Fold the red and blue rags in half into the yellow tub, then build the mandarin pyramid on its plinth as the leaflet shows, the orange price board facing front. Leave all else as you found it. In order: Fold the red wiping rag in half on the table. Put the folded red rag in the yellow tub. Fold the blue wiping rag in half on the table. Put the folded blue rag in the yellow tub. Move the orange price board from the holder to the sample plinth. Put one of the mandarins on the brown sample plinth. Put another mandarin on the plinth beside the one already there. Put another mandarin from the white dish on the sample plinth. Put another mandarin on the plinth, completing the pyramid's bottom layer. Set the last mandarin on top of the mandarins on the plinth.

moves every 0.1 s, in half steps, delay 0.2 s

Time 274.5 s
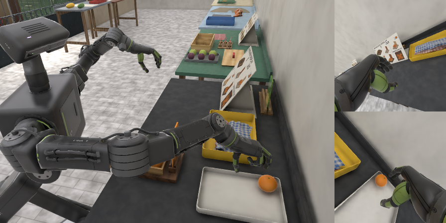C530 R569651410520598491598480504077t515501624i524592625m506593625r490540566l479539559e477595363 L479605532530595507408531478042t515482625i521425625m504425625r488425621l472422609e393603571

R534498504
R513498503501500494500
hold
hold
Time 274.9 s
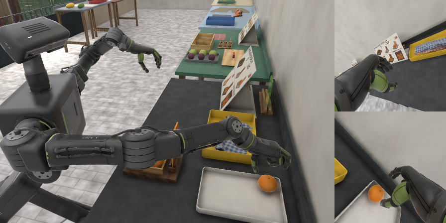C530 R583652410526596491597474503077t515501624i524592625m506593625r490540566l479539559e479602376 L479606532530595507408531478042t515482625i521425625m504425625r488425621l472422609e393603571

hold
hold
hold
R497498503
hold
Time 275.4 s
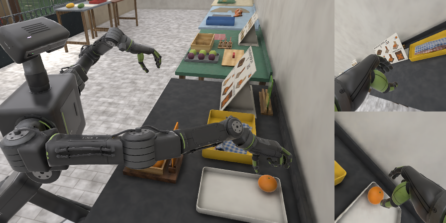C530 R584652410528596491596472503077t515501624i524592625m506593625r490540566l479539559e479602376 L479605532530595507408531478042t515482625i521425625m504425625r488425621l472422609e393603571

hold
hold
R496520495t500504500i499498500m500498500
R496544495t500511501i499495501m500495500r500500498l500500499
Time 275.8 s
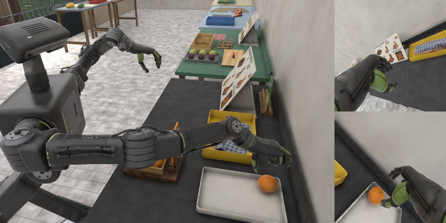C530 R583652411528596491596472503077t515501624i524592625m506593625r490540566l479539559e479602376 L479605532530595507408531478042t515482625i521425625m504425625r488425621l472422609e393603571

R496558495t500505500i500497500m500497500r500500499l501500500
R497556497t500510500i500494500m500494500r500501498l500501498
R497550497t500501499i500498499m500495500r500500501l500500501
R499538498t500502500i500496500m500495500
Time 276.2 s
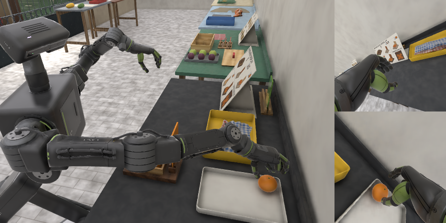C530 R583660410528596491596472503066t515508625i523589626m506589625r490540565l479539559e480606377 L479605532530595507408531478042t515482625i521425625m504425625r488425621l472422609e393603571

R497520500t500498500i500495500m500495500
Ri500495500m500495500
R497498497i500495500m500501500
Ri500495500m500502500
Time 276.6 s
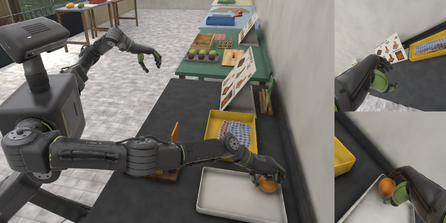C530 R583669410528596492596472503058t515510625i524584625m506583625r490540566l478539560e480611379 L479605532530595507408531478042t515482625i521425625m504425625r488425621l472422609e393603571

Rt500501500i500499500m500499500
Rt500510499i500497499m500493499r500500499l501500499
Rt501518498i499493499m500490498r500500497l501500497
Rt501522497i499489499m500490498
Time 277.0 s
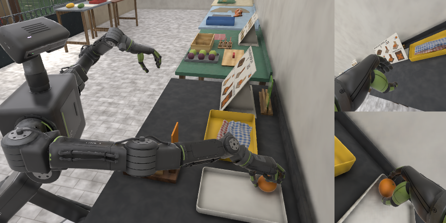C530 R583669410528596492596472503058t515509625i524580625m506583625r490540566l478539560e480611378 L479605532530595507408531478042t515482625i521425625m504425625r488425621l472422609e393603571

Rr500500497l501500497
Rt501522497i499487499m500488498r500500497l501500497
hold
Rr500500497l500500498
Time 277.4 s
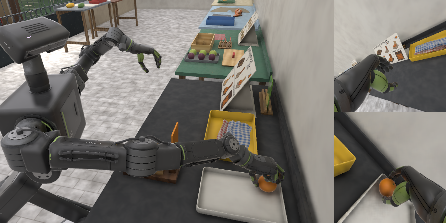C530 R583670410528596491596472503051t515513624i524579625m506580625r490540563l479539557e480611378 L479605532530595507408531478042t515482625i521425625m504425625r488425621l472422609e393603571

R497496497l500500498
Rr500501497
hold
Rl500501499
hold
